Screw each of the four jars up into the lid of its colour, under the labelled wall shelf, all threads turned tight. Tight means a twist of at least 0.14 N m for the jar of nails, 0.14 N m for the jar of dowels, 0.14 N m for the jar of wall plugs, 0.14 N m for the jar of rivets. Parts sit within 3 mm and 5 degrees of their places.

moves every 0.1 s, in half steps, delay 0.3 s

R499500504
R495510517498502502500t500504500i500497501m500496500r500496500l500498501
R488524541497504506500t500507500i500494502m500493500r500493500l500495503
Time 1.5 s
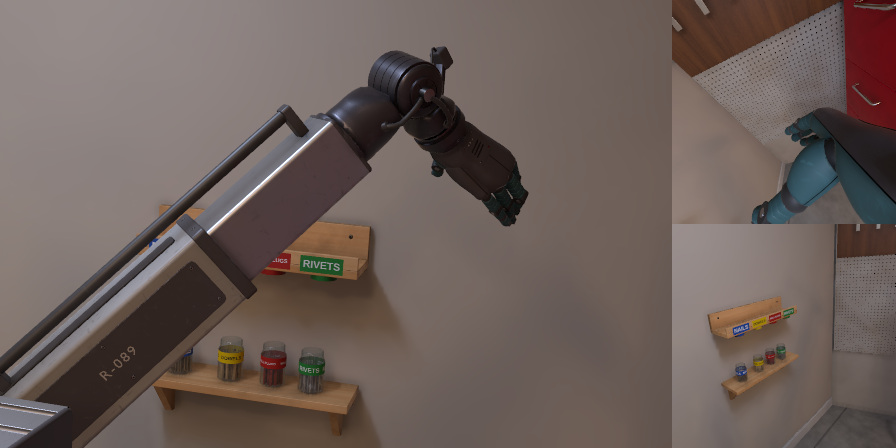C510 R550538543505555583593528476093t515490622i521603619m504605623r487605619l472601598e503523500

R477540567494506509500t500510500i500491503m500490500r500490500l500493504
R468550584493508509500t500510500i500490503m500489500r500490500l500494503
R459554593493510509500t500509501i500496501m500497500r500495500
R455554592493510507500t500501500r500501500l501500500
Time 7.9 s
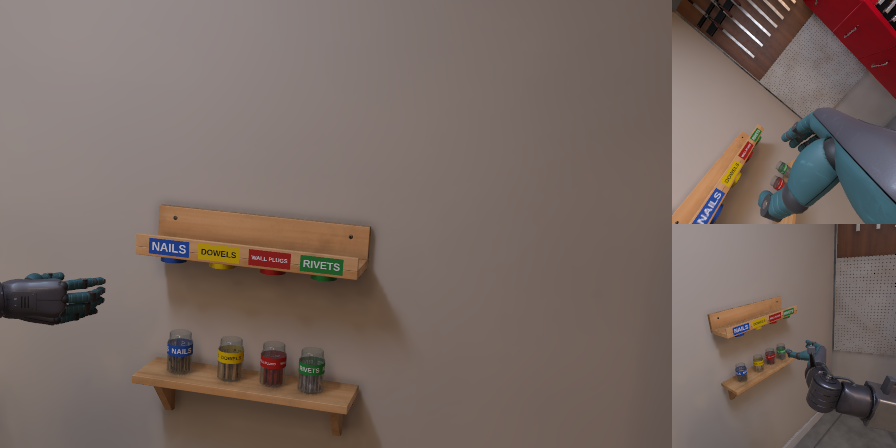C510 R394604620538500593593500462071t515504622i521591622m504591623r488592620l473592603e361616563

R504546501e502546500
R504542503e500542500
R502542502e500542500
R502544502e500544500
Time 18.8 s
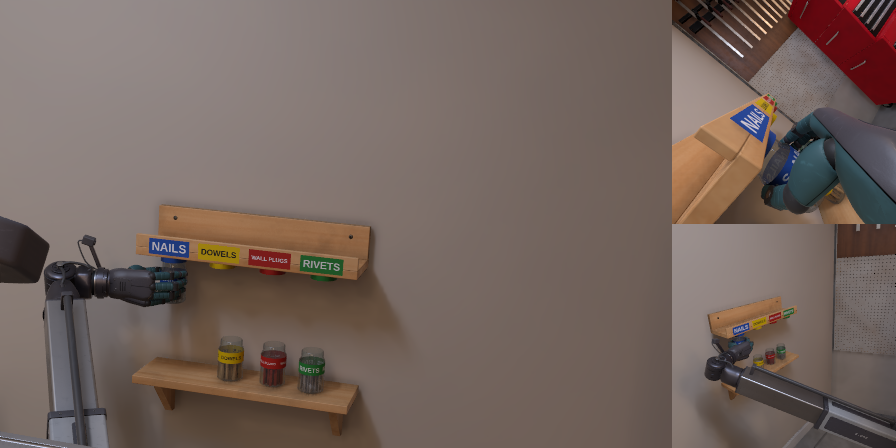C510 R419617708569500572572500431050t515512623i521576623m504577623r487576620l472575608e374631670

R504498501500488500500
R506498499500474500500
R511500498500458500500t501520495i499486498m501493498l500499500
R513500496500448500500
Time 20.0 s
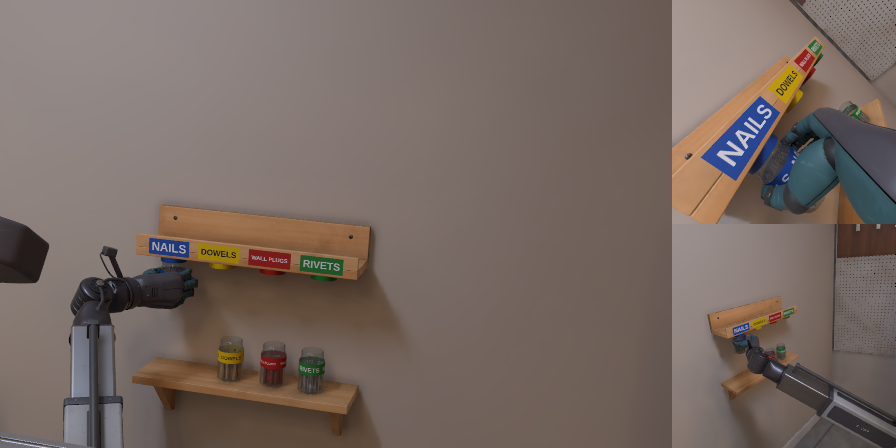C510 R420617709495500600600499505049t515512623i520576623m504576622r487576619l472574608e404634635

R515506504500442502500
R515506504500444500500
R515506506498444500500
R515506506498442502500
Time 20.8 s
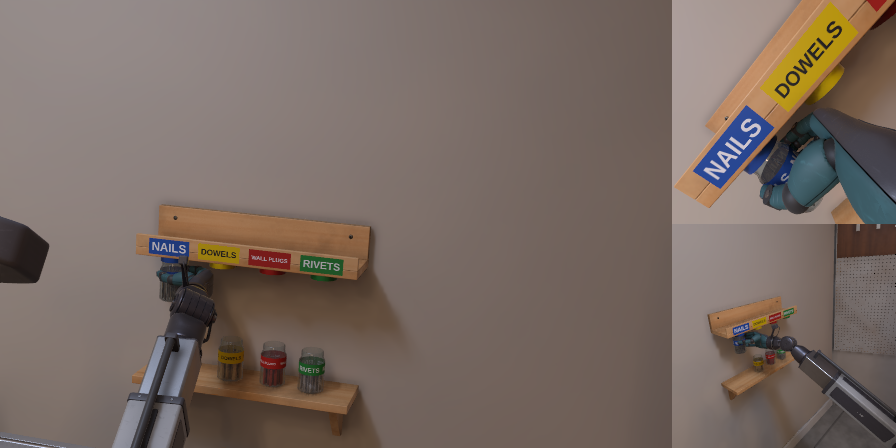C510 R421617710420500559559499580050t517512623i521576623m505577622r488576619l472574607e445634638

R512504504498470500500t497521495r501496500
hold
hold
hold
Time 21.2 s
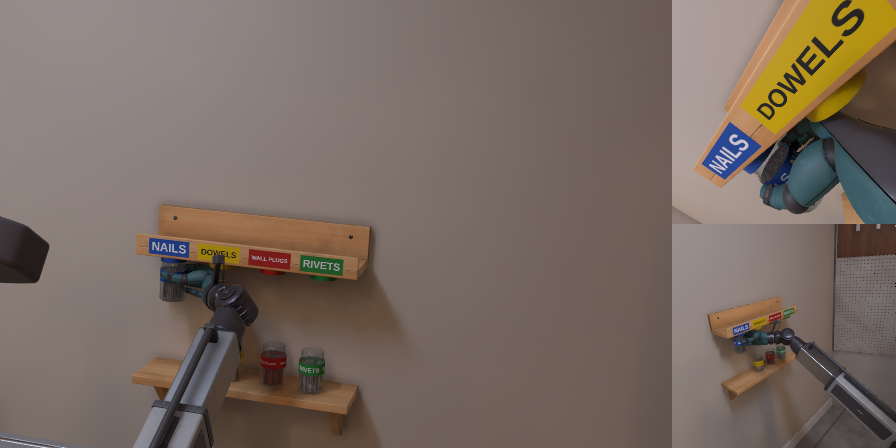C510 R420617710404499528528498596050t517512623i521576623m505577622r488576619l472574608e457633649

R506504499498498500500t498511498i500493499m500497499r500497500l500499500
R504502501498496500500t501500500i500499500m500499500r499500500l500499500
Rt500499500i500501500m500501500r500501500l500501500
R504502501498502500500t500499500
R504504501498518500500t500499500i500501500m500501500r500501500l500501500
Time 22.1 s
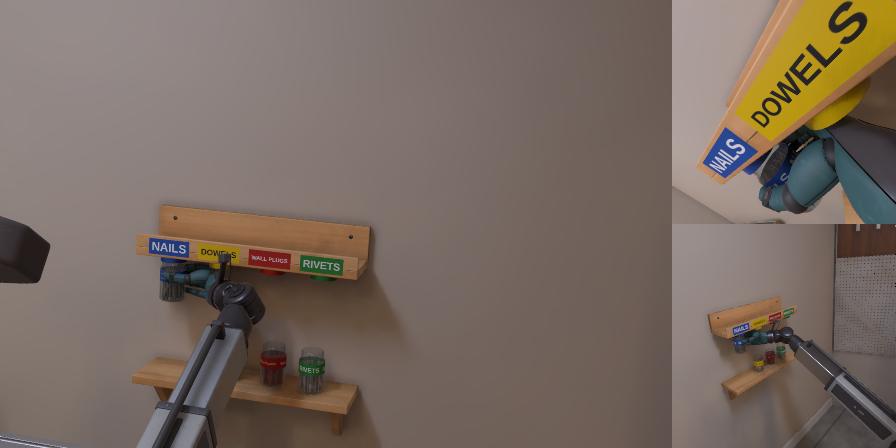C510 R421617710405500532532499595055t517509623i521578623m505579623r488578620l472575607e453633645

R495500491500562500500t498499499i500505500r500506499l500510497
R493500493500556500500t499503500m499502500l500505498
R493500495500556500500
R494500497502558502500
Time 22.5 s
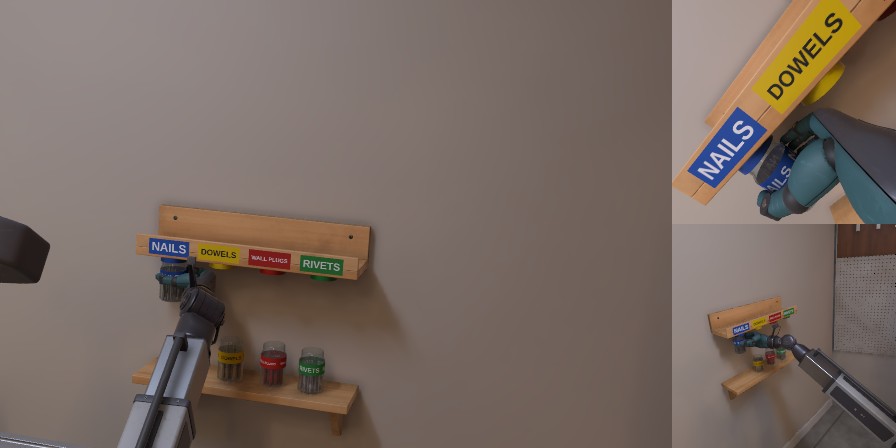C510 R421618710429501571571500571068t515504622i521587623m505587623r488587620l472585605e434635633

R494500499502560502500l500499501
R492500499500570500500l500498501
R490498498500580500500
R488498500502584500500l500501500
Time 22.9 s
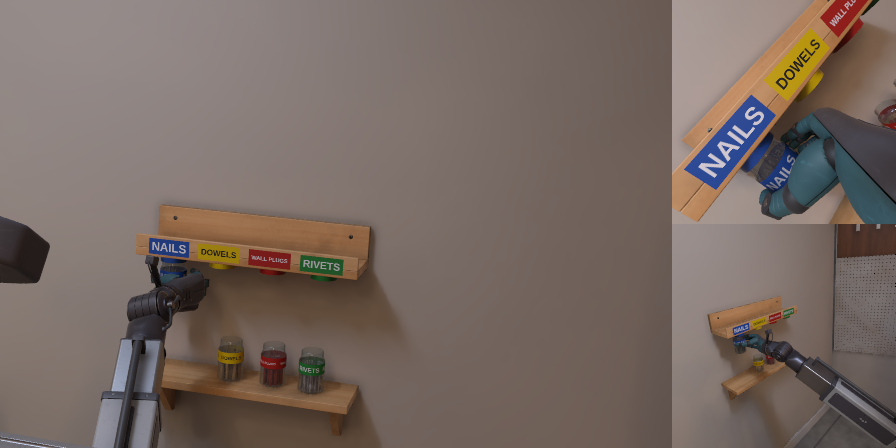C510 R421618709463500593593500537066t515507622i521588623m504588623r488589619l472589604e414635632

R488498502502586500500
R489498504502582500500
R489500504500576502500t500503500i500499500m500498500r500497500l500499500
R491502505500562502500t500506500i500496500m500494500r500494500l500495501
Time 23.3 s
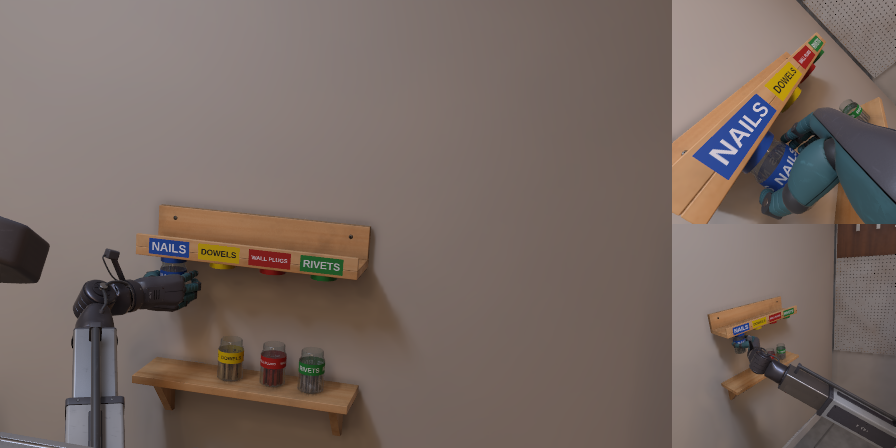C510 R420618708519500598598499481066t515507622i521588623m504588623r488589619l472588605e388633647

R495500505502546500500t500509500i500492500m500491500r500491500l500493502
R499502506500526500500t500504500i500490500m500489500r500489500
Rt500498500i500489500m500489500r500489500l500495501
Rt500498500m500497500r500495500l500494501
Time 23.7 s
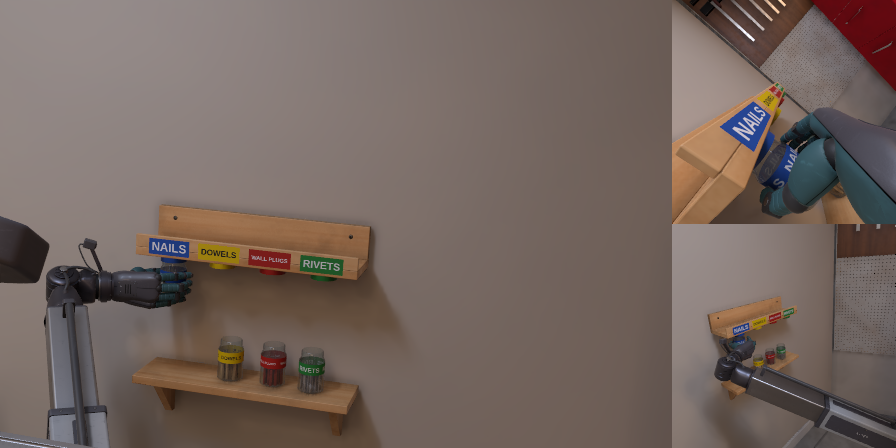C510 R419618708564500577577499436061t515509622i521585623m504585623r488585619l473586605e374632668

R504500501500496502500t501508499i500501500m500501500r499500500
R504500501500480500500t501518498i500499500m500500499r499500500
R508500499500462500500t501522496i500495499m500498499r500499500
R514500498500440500500t501518497i499492500m501495499
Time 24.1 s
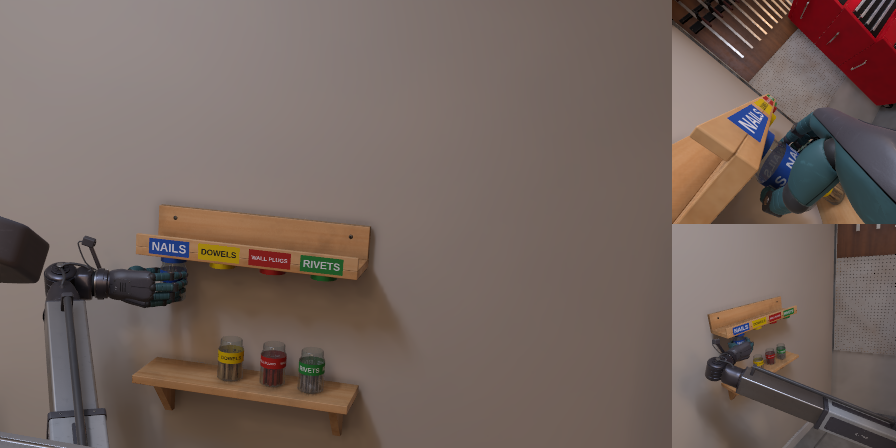C510 R420618708569500572572499431053t515508622i521576623m504576623r488576619l473579607e374632669

R519500497500424502500t501521496i499488499m501490499l500497501
R522502499500416502500l500496501
R522502503500414500500m500491499
R519502505500414500500t501522495m500493498r500497500l500498500
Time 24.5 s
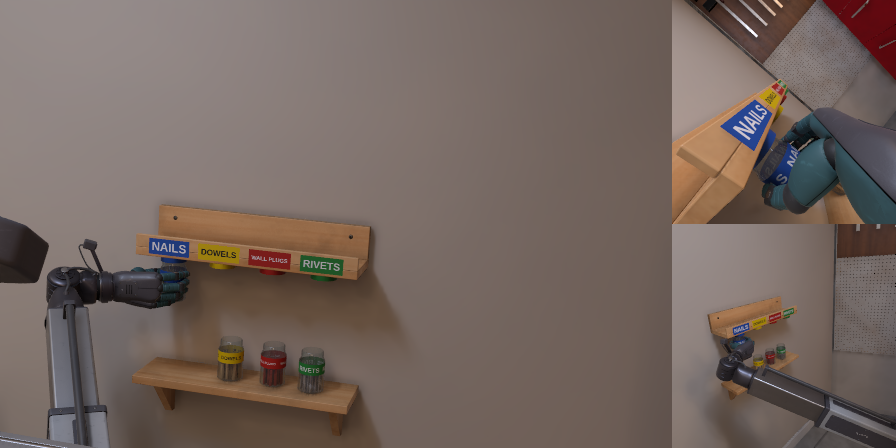C510 R420618709541500591591499459050t515513622i521578623m504579623r488578620l473577607e385633650

R517502509500418500500i500491499l500501500
R515502508500428500500
R513502508500438502500
R511500508500444502500t500522495r500497499l500499500
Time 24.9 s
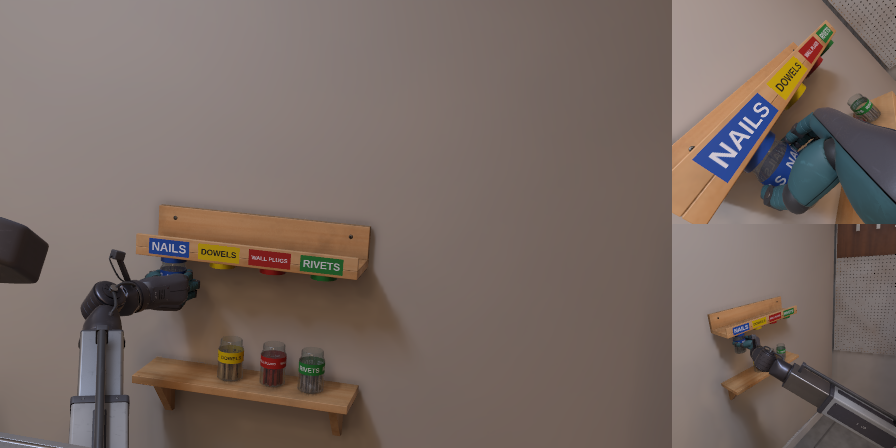C510 R420618709479501598598500521049t516512623i521576623m504576623r488577620l473574608e412634633

R511500510500446500500
R510500512500444500500
R510500512500444500500t500522495m500493499l500497500
R510500514500438500500
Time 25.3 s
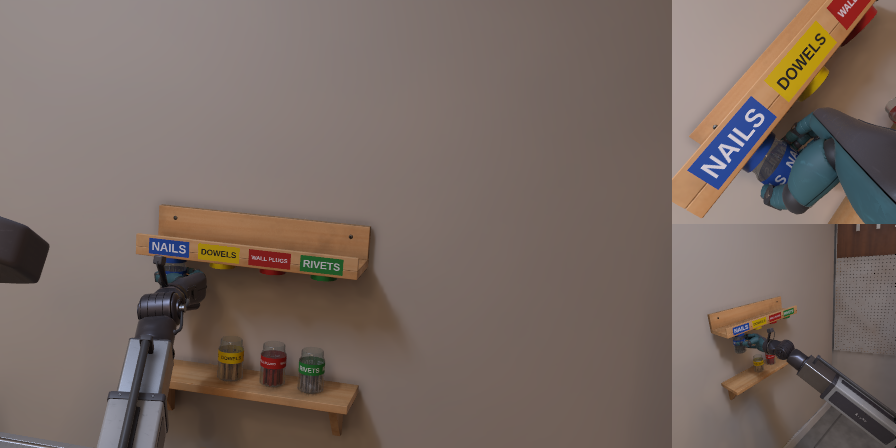C510 R420618709438500578578500562050t515512623i521577623m504577623r488577619l473576607e432634632

R508500515500430500500
R506500515500428500500
R506500513500440500500
R504500511500458500500t500513498i500495499m500496499r500499500l500499500
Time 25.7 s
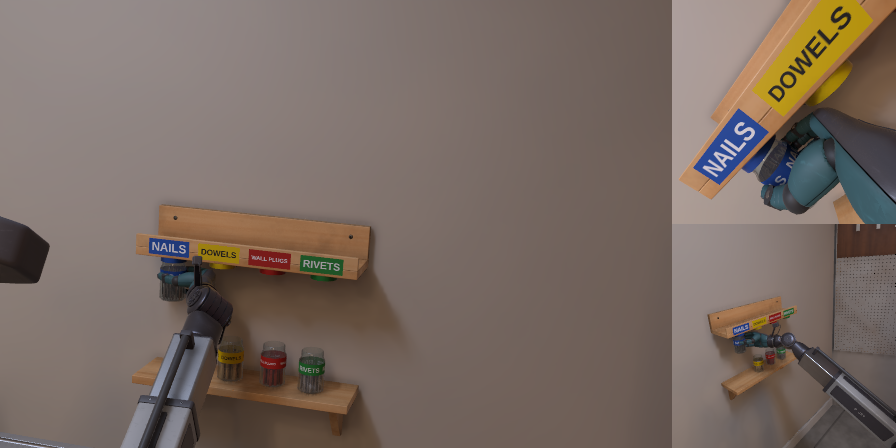C510 R420618710411500545545500589049t515512623i521576623m504577623r488577619l473575607e452633644

R505500507500476500500t500501500i500499500m500499500r500499500l501500500
Rt500499500i500501500m500501500r500501500l500501500
R504500503
R504500501500508502500t500500499i500501500m500501500r500502500l500502500
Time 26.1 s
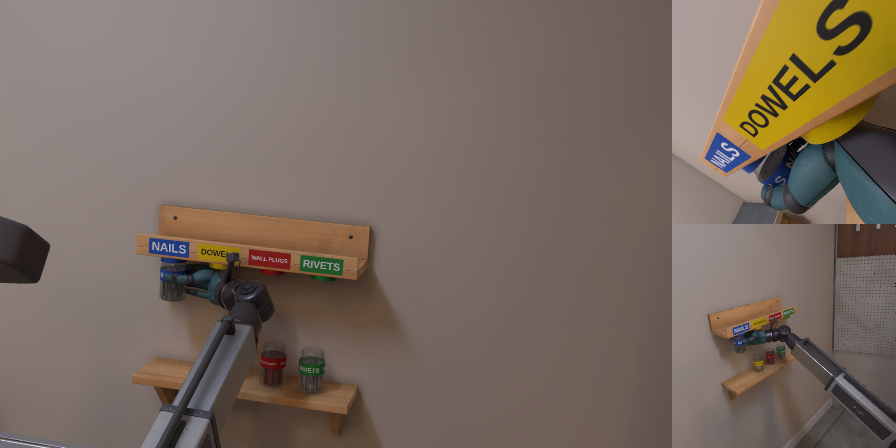C510 R420618710400500508508499600050t515511623i521577623m504577623r487577619l473574607e463632658

R502500498500528502500i500502500m500502500r500502500l500502500
R501500494498548500500t500497499i500505500m500505500r500505500l500505499
R500502490498566500500t500495499i500509500m500509500r500508500l500509498
R500502490500572500500t500495499i500509500m500508500r500508500
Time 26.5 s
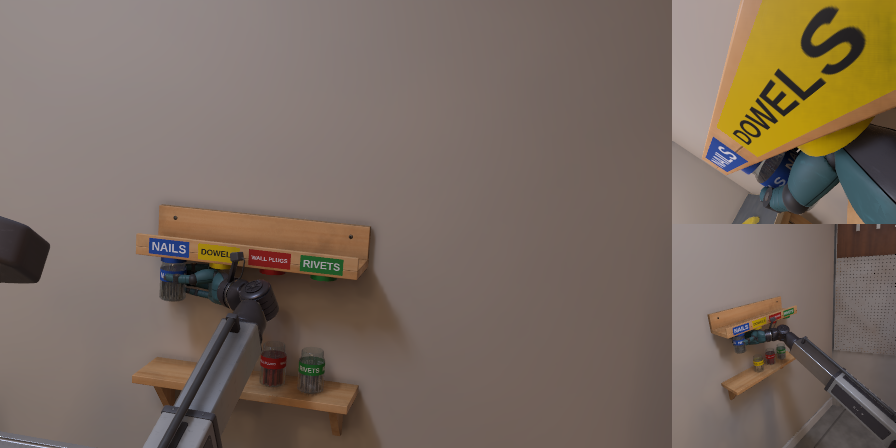C510 R421618711401500511511500599054t515509623i521578623m504578623r487579619l473576607e461633654

R498500489500568500500r500506500l500508498
R497498491500560500500t500501500i500502500l499505498
R495500493500556500500t500503501
R493498493502556500500
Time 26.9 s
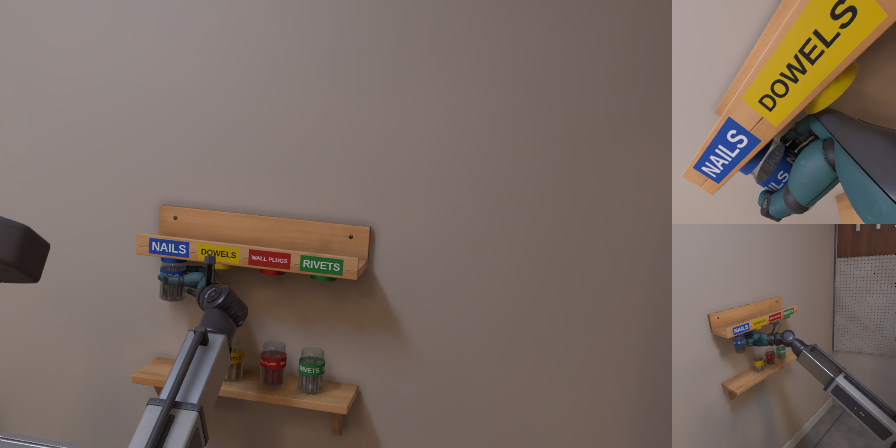C510 R421618710416501555555500584068t515504622i521587623m504587623r487587619l473585606e442634637

R495498495502556500500t500502500
R495500495500556500500
R492500497500564502500
R492500499500576502500
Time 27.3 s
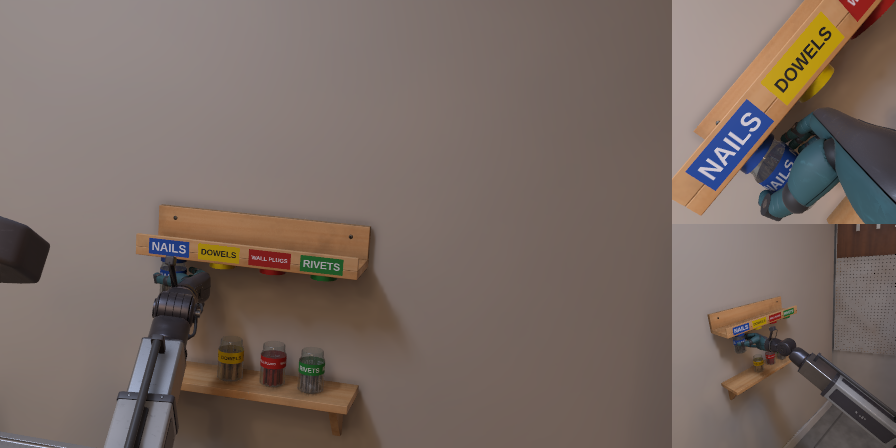C510 R421618709446501584584499554067t515506622i521588623m504588623r487589619l472589604e423635631

R490498498502586500500
R488496500502592500500
R488498502502588500500
R487498504502584500500m500499500r500498500l500499500
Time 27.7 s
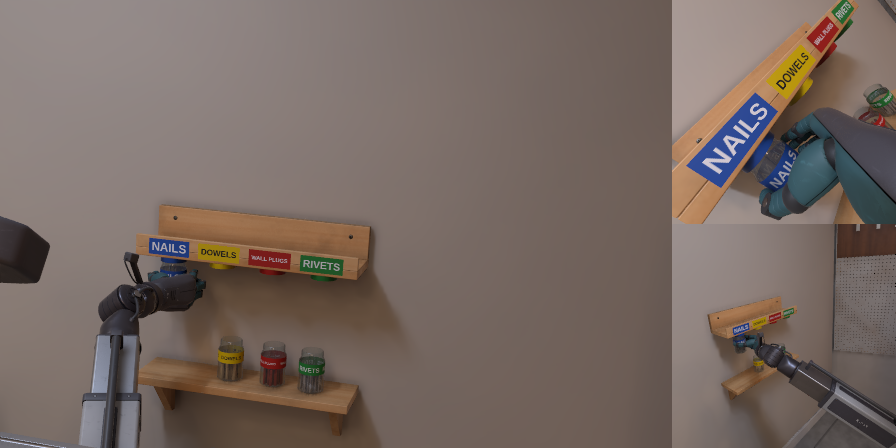C510 R421618709493501600600500507066t515507622i521588623m504588623r487589619l472589604e399634638

R489500504500572500500t500504500i500496500m500496500r500495500l500496501
R491500507500560500500t500507500i500493500m500492500r500492500l500493502
R497500506500538502500t500510500i500490500m500490500r500490500
R500502502500516502500t500504501i500490500m500489500r500489500l500494502
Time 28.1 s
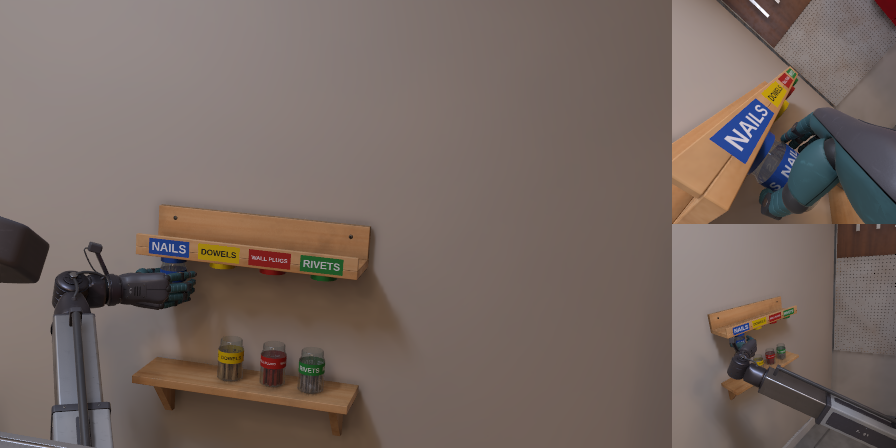C510 R420618708552500586586499448066t515507622i521588623m504587623r487588619l472588604e377632661

Rt500496500i500489500r500490500l500493501
R504500501t500500499i499500500m500499500r500501500l500493501
R504500503500486500500t500511499i500499500m500499499r501500500
R506500501500468500500t501520498i500497500m500499499r500499500
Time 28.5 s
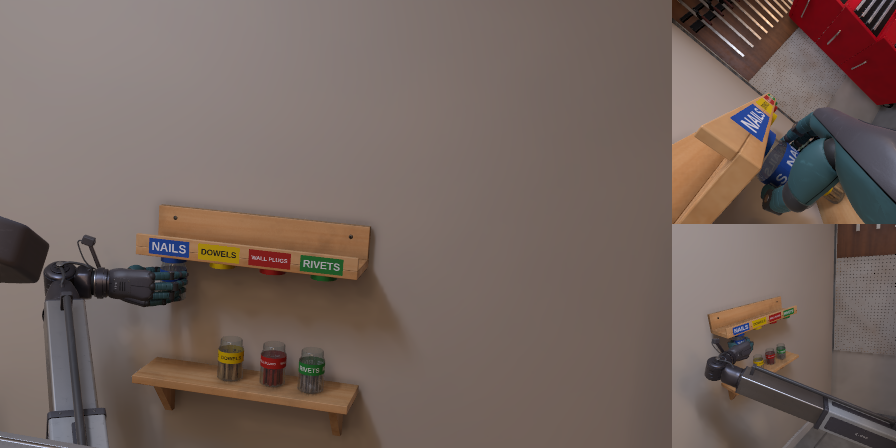C510 R419618708569500572572500431052t515510623i521577623m504577623r487577619l472581607e374631670

R512500498500448500500t501521497i500492499m500495498r500498500
R516500499500432500500i500491499
R520500499500420502500t501522495i500487498m500490498r500497499l501495500
R522502503500412502500
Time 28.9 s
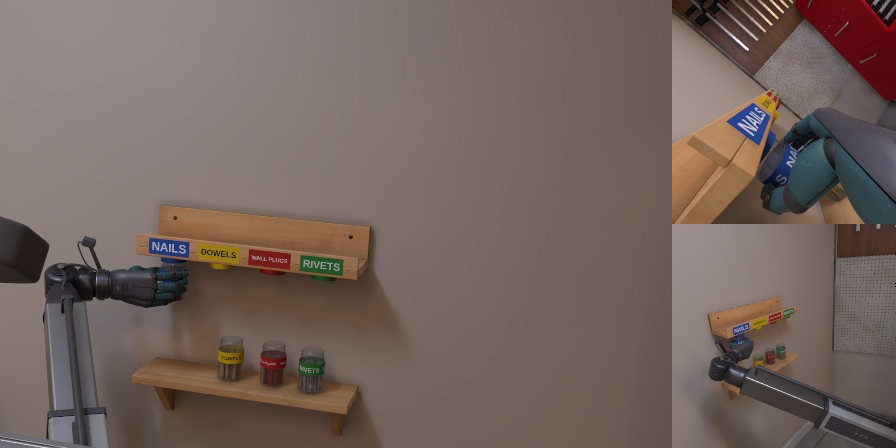C510 R419618708557500582582499443051t515512622i521577623m504578623r487578620l472575607e379632659

R519502505500412500500
R517502507500416500500i499489499m500492499r500498500l500497500
R515502508500424500500
R513500508500434502500
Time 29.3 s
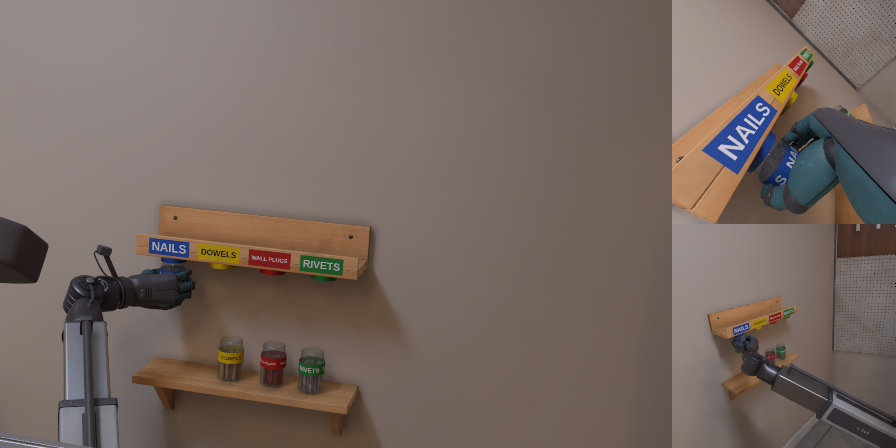C510 R420618709500500600600500500049t516512623i521576623m504576623r487577619l473574607e402634636

R513500510500442502500
R511500510500444502500
R510500512500444500500
R510500512500442500500
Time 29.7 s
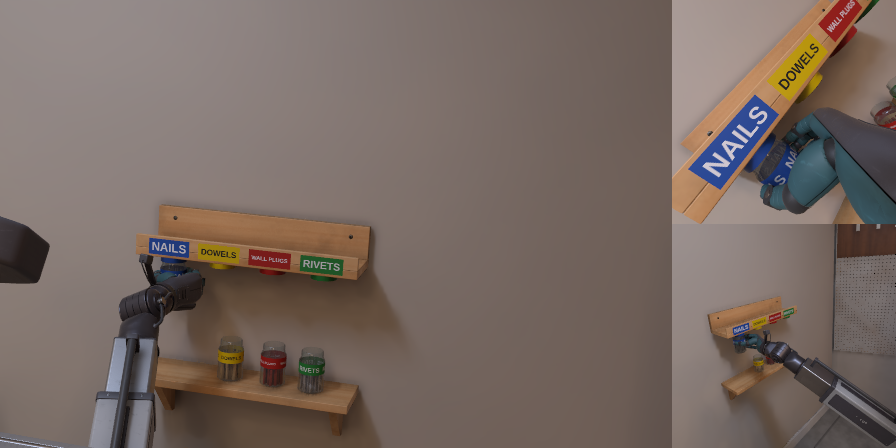C510 R420618709450500586586500550049t516512623i521576623m504576623r487577619l472574607e426634631

R508500513498440500500
R506500515498432500500
R505500517500426502500
R504500515500434502500
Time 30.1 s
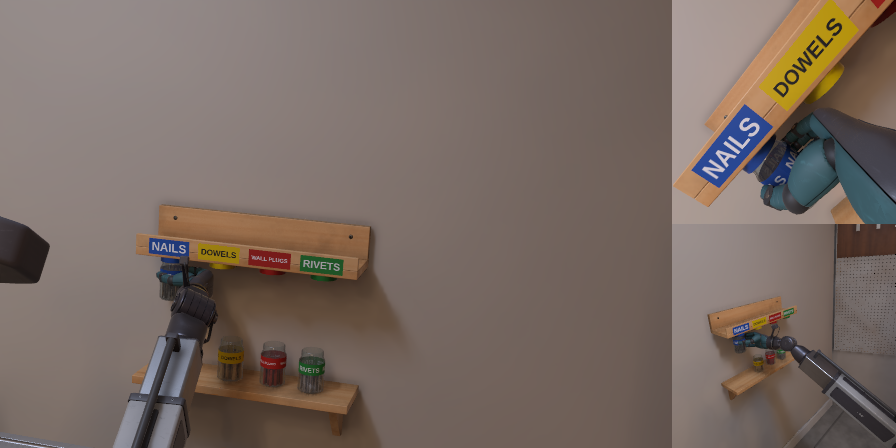C510 R421618710419500559559500581049t516512623i521576623m504576623r487577619l472573607e445633638

R504500511500450500500
R503500507500472500500
R503500505
hold
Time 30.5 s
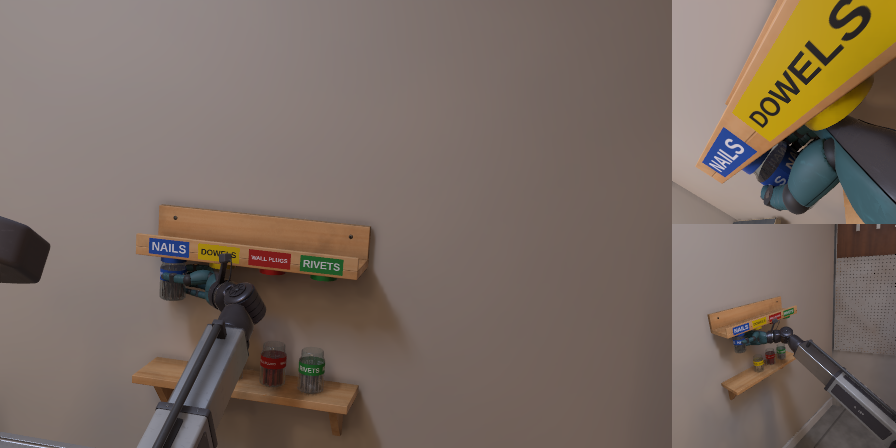C510 R420617710401500515515500599049t515512623i521576623m503576623r487577619l472573607e462632655

Rt500523495l500498501
Rt500516497i500492499m501495499
R502500502500498500500t500505500i500498500m500498500r500499500l500499500
R502502502500496500500t500499500i500501500m500501500r500501500l500501500
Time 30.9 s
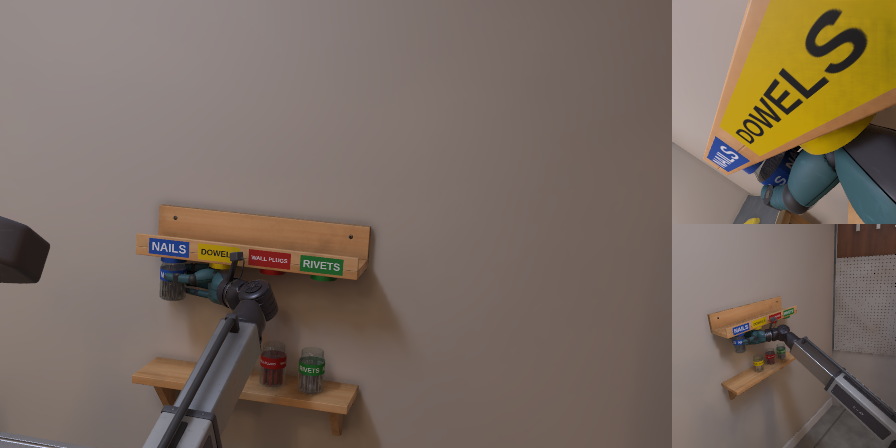C510 R420617710400500507507499600049t515512623i521576623m503576623r487577619l472573607e463632657

Rl501500500
R502500500498504500500i500501500m500501500r500502500l500502500
R502500498498522500500t500500499i500501500m500501500l500503499
R503500496500542500500t500497500i500503500m500503500r500504500l500504499
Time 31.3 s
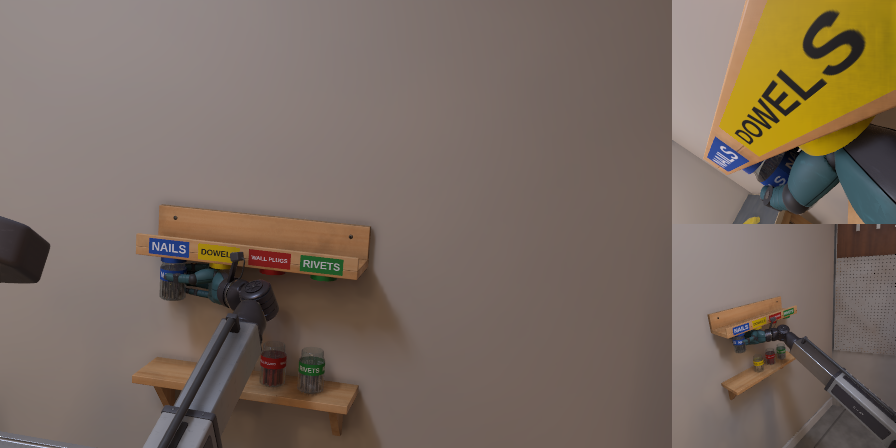C510 R420617710400500506506499600052t516510623i521577623m503577623r487577619l472574608e463632658

R499500492500562500500t500495499i500508500m500508500r500507500l500507499
R498500489500572500500t499494499i500510500m500510500r500509500l501507498
R498500489500570502500l501508498
R498500489500564502500t499501500l500508498
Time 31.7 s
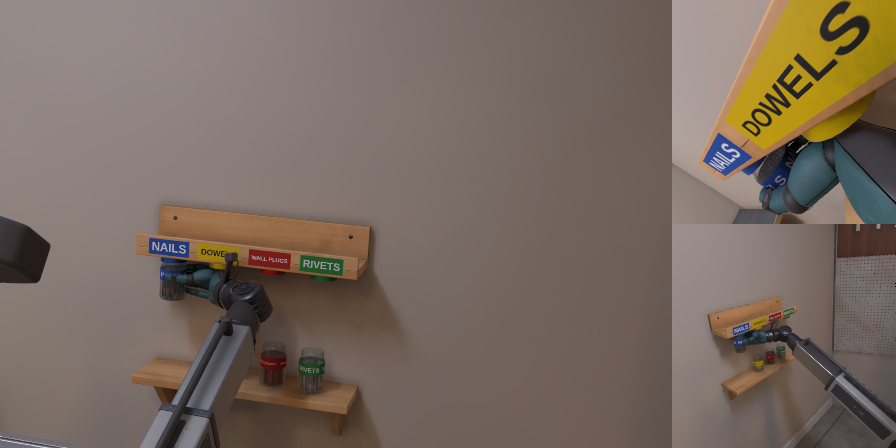C510 R421618711404500527527500596057t516507623i521579623m503579623r487580619l472577607e454633646

R497500491500560500500t500504500
R495498493500558500500
R493498495500556500500
R495498495502556500500
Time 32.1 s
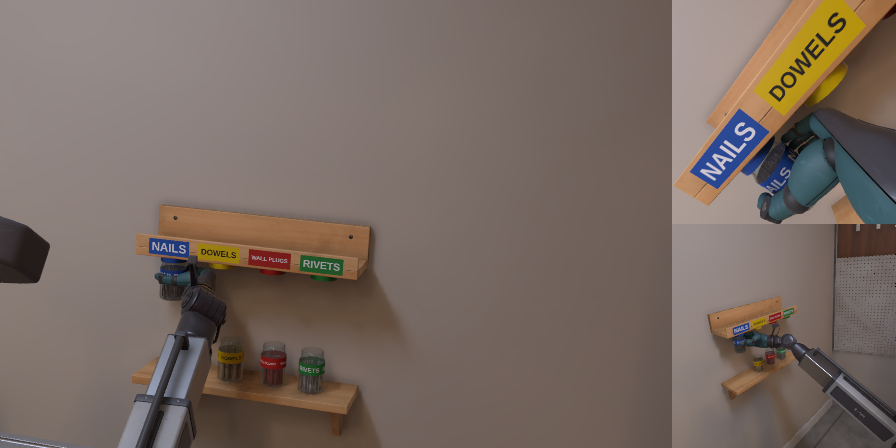C510 R421618710428501570570500572070t515504622i521588623m503588623r487588619l473587605e434634633

R492500497502562500500
R492500499500574500500
R490498498500584500500
R488496498502590500500
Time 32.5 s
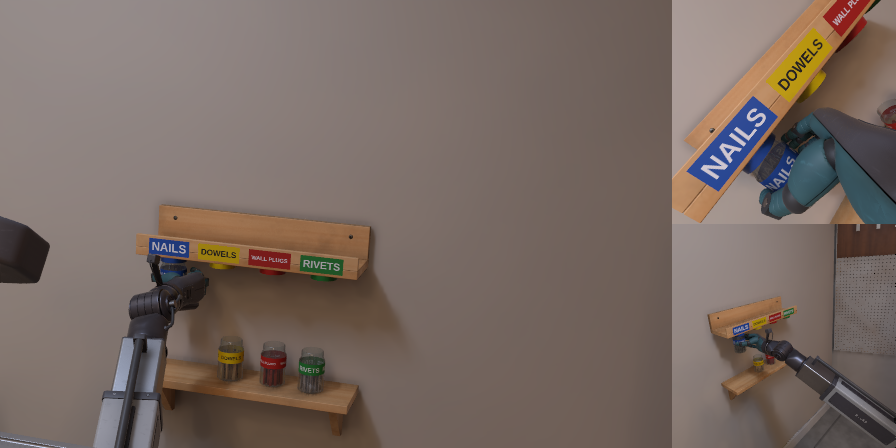C510 R421618709462501593593500538067t515507622i521589623m503589623r487588619l472589604e414634632

R488496500502590500500
R487498504502586500500
R489500504502576500500t500504500i500497500m501497499r500496500l500497501
R491500507502560500500t500507500i500493500m501493499r500493500l500494502
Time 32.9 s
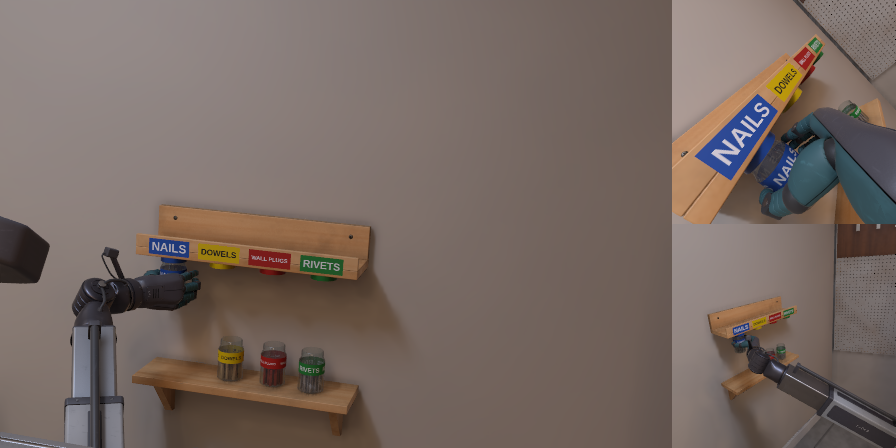C510 R420618708522501598598499478067t515507622i521589623m503589623r487588619l472589604e387632648

R495500505502542502500t500510500i500491500m500490500r500490500l500491502
Rt500499500i500490500m500489500r500489500l500490502
R504500501500506500500t500497500i500489500m500489500r500489500l500490502
Rt500501500i500499500m500501500r501500500l500497501
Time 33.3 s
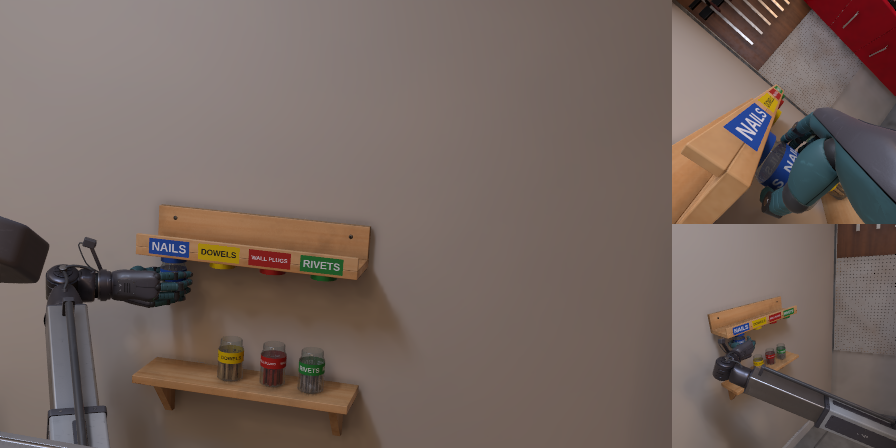C510 R419617708566499576576499434059t515510622i521584623m504584623r487583619l472585606e374631669

R504500503500494500500t501512499i500499500m500502500r501499500
R504500503500480500500t501521497i500497499m500501499r501499500
R509500497500464500500t501520497i500493500m500496499
R513498496500452500500t501520496i500487499m500491499l500499500
